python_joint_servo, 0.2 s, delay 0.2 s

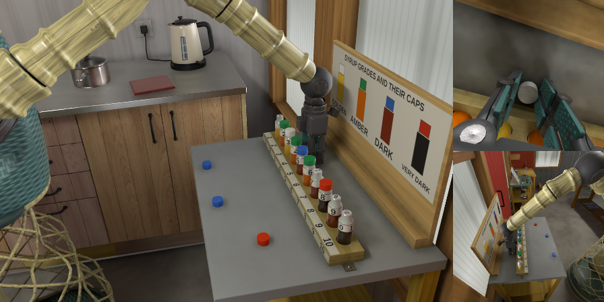R joints 121 2 -20 78 22 -47 -4, 868 -412 884, -1 1 -100, -39 -92 0, 32. Torso joints 637. Base. Camera 126 -1179 1497, 44 76 -49, 84 -53 -7
arm.servo_j([2.109, 0.038, -0.342, 1.358, 0.382, -0.820, -0.078])
arm.gripper.move(0.032)
torso.move(0.637)
base.move(0.000, 0.000, 0.000)

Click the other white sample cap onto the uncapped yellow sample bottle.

arm.servo_j([2.119, 0.036, -0.343, 1.363, 0.380, -0.825, -0.077])
arm.gripper.move(0.000)
